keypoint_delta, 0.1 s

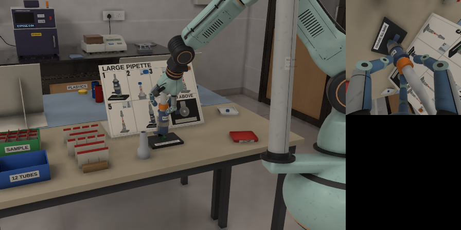R -26 402 1195, -22 88 42, -40 -47 79, 51, tips 0 -33 146, 29 17 147, -29 17 147. Base. Camera 555, 0 35 94, 100 -1 0

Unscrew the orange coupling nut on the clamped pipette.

R472500493522498511577502516t500500500i500500500 B500500500
